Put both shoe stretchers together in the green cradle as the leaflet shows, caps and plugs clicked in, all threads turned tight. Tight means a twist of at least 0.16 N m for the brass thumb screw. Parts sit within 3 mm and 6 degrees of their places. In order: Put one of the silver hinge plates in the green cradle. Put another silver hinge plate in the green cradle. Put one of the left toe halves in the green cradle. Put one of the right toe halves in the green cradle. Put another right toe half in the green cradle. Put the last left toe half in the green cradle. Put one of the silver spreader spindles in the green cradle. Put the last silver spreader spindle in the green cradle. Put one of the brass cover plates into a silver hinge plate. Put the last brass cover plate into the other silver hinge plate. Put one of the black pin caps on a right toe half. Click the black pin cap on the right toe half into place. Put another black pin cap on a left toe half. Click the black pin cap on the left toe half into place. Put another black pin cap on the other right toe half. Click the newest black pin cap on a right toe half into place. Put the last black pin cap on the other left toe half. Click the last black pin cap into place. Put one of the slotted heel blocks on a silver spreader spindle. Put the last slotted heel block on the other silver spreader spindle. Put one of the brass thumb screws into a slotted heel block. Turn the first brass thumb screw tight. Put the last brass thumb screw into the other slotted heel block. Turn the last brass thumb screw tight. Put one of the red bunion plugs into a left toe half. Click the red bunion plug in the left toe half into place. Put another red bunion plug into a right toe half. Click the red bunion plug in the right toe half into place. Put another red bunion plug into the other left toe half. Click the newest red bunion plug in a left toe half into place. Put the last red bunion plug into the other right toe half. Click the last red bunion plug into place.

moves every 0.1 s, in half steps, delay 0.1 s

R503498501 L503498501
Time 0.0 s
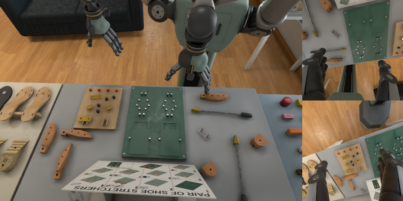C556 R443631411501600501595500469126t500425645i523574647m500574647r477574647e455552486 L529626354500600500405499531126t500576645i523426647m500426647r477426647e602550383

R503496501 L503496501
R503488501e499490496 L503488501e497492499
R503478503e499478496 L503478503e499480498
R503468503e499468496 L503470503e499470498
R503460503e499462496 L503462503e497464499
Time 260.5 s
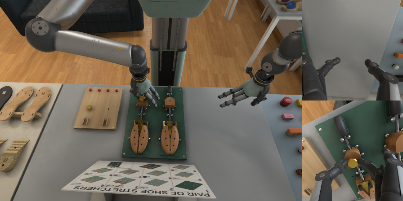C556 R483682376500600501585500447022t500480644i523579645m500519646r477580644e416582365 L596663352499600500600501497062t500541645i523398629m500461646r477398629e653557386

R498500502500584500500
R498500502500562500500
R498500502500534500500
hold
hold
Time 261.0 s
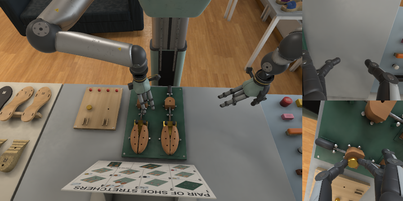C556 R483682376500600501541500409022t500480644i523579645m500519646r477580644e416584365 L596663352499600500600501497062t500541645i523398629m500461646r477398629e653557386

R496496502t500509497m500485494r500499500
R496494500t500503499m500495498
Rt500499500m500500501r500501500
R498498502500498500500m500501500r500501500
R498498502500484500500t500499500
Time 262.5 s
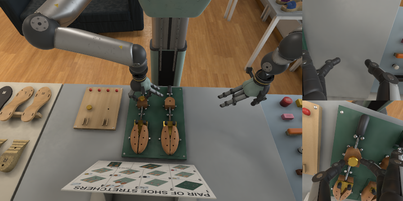C556 R483681376500600501588499548036t500473645i523597634m500526647r477598633e419577362 L596663352499600500600501497062t500541645i523398629m500461646r477398629e653557386

R500498502500388500500i500503498r500502498
R498500502500390500500i500503497r500505496e509480491
R498500502500390500500i500502498
R500498500500392500500
R498498502500392498500
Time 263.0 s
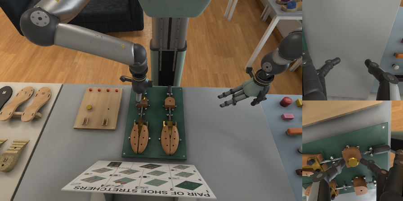C556 R483681376500600501500499600036t500473645i523601630m500526647r477600631e422572359 L596663352499600500600501497062t500541645i523398629m500461646r477398629e653557386

R498498502500390498500r500502498e511480495
R498500502500390500500
R498500500500392500500e508492497
R498498502500390500500r500502498e496504502
R498498502500388500500
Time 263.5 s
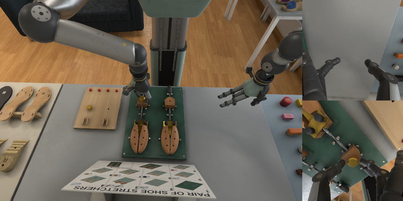C556 R483681376500600501414499551036t500473645i523602629m500526647r477601631e423569358 L596663352499600500600501497062t500541645i523398629m500461646r477398629e653557386

R498500502500388498500
R498500502500388498500r500503497e493506505
R498498502498390500500
R498498502498390500500
R500498502500396500500
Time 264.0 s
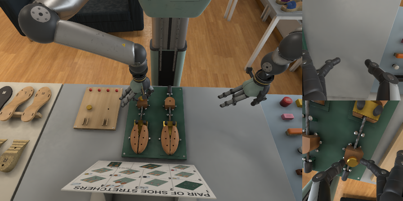C556 R483681376500600501414501449036t500473645i523602629m500526647r477601631e424568358 L596663353499600500600501497062t500541645i523398629m500461646r477398629e653557386

R498500502500416500500
R498500502500440500500
R498498502500468500500
hold
hold
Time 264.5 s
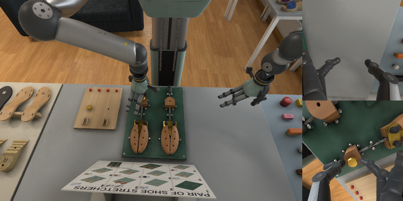C556 R483681376500600501456501410036t500473645i523602629m500526647r477601631e425566357 L596663352499600500600501497062t500541645i523398629m500461646r477398629e653557386

R498500502500500500500
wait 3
R498500502t500503500m500496500r500502498
R498502502t500507500m500493500
Rt500510500m500490500
Rt500502500m500497500
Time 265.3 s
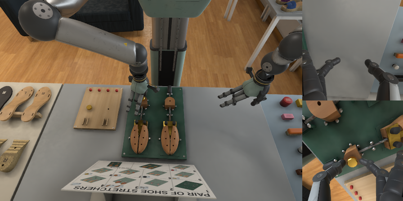C556 R483682376500600501456501410028t500476645i523602629m500522647r477600632e425567357 L596663352499600500600501497062t500541645i523398629m500461646r477398629e653557386

Rt500505498i500498502m500492497r500501499
R498500502500504500500t500509496i500494505m500485494r500498502
R498500502500524500500t500512495m500481492r500495504
R498498502500546500500i500494505m500483493r500493505
R498498502500576500500t500512496i500494505m500481493r500493505
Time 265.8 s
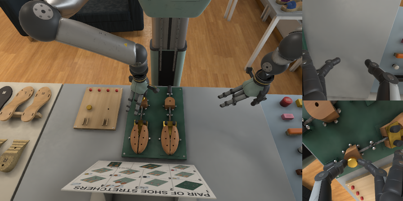C556 R483682376500600501445501417022t500479644i523597634m500519646r477596635e425568357 L596663352499600500600501497062t500541645i523398629m500461646r477398629e653557386

R498498502500598498500i500493505r500493505e485510508 L498498502
R498498502500608500500i500493505r500493504
R498498502500606500500r500494504
R498498502500608500500i500495503
R498498502500608500500r500496502
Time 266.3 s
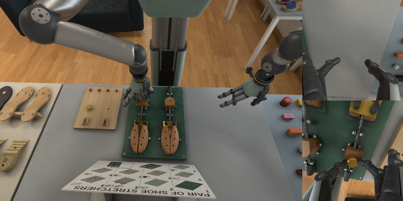C556 R483682376500600501400501495022t500479644i523589640m500519646r477586641e421572360 L596663352499600500600501497062t500541645i523398629m500461646r477398629e653557386

R499500504500610500500r500498501e495514507
R499500504500608500500i500497502
R500498502500608500500i500497502m500482493r500498501
R498498500500610502500
R498498502500612502500i500499500
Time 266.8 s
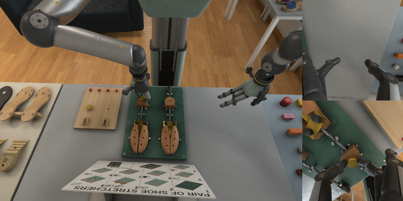C556 R483682376501600501446499584022t500479644i523584643m500519646r477583643e418577362 L596663352499600500600501497062t500541645i523398629m500461646r477398629e653557386

R498498502498608500500e495512507
R498500502498610500500
R498498502500608500500i500498501r500499500
R500498502500610500500i500496502
R498500500500608500500e497508504
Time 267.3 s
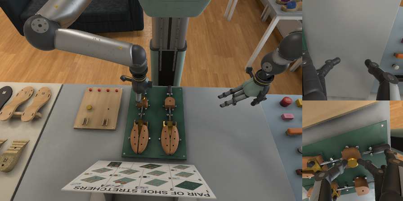C556 R483682376500600501545499589022t500479644i523583643m500519646r477581644e416582364 L596663352499600500600501497062t500541645i523398629m500461646r477398629e653557386

R498500500500608500500r500497501
R498498502500608500500e497506504
R498498502500608500500e503492496
R498498502500608500500
R498498502500610500500e498502502
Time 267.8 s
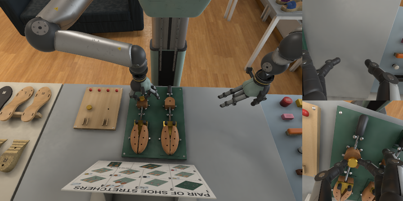C556 R483682376501600501600499507022t500479644i523580645m500519646r477578645e416582365 L596663352499600500600501497062t500541645i523398629m500461646r477398629e653558386

R497498504500610500500
R498498502500610502500e505492493
R498500502500604502500e507490491
R498498500500586500500
R498498502500562500500
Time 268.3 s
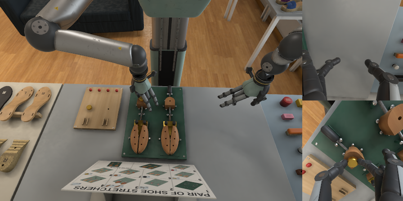C556 R483682376500600501559501419022t500479644i523580645m500519646r477578645e416582365 L596663352499600500600501497062t500541645i523398629m500461646r477398629e653557386

R498498502500530500500
R498498502
hold
R498500502500500500500
Rt500509497i500499500m500486495
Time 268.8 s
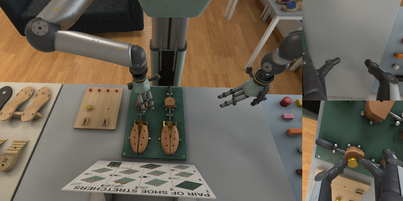C556 R483682376500600501542501409022t500479644i523580645m500519646r477578645e416583365 L596663352499600500600501497062t500541645i523398629m500461646r477398629e653557386

R498498502t500503499m500495499
Rt500499500i500501500m500501500
Ri500501500
R498498502498498500500t500499500
R498498502498484500500t500499500m500501500
R498500502500464500500t500497500m500502500
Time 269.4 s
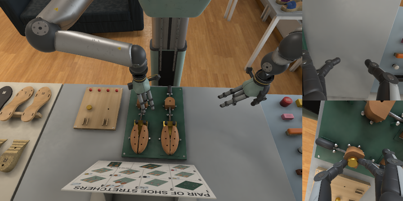C556 R483682376500600501546501411026t500477644i523580645m500521646r477578645e416583365 L596663352499600500600501497062t500541645i523398629m500461646r477398629e653557386

R498500502500432500500t500496500m500504500e505488493
R498498502500404500500t500497500
R500498502500392500500i500506496r500507497
R500498502500390500500t500499500i500512493r500514492e507484491
R498500502500390500500t500499500i500514492m500501500r500514492
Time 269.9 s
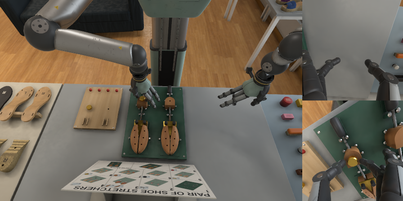C556 R483682376500600501597500477033t500474645i523585642m500525647r477584642e418579363 L596663352499600500600501497062t500541645i523398629m500461646r477398629e653557386

R498500502500390500500i500515490r500513491e505482491
R498498502500390500500i500510492m500501500r500511492
R498498502500390500500r500509493
R498500502500390500500i500504497e509480491
R498500502500392500500i500506495r500504497
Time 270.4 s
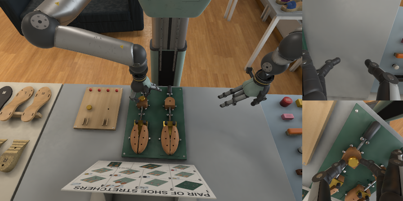C556 R483682376500600501568499573035t500473645i523597634m500526647r477600631e420575361 L596663352499600500600501497062t500541645i523398629m500461646r477398629e653557386

R498498502500390500500
R500498502500388500500e511482491
R500498502500390500500
R498500502500390500500
R498500502500392498500
